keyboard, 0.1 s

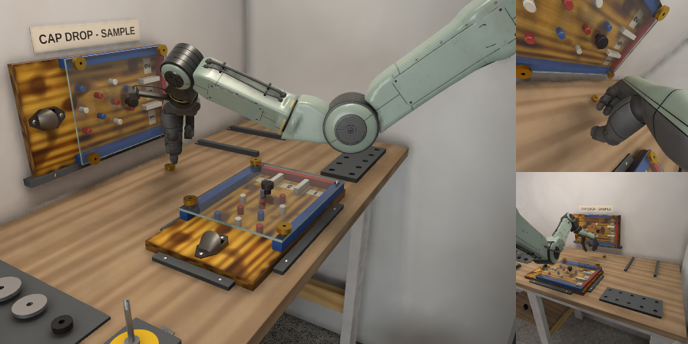R -203 359 984, -7 100 3, -18 -5 98, 37, tips 20 28 149, 31 84 150, 8 84 150, -13 48 79. Base. Camera 455, 0 39 92, 100 0 0

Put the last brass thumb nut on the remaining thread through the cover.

> a7 w22 q1 x1
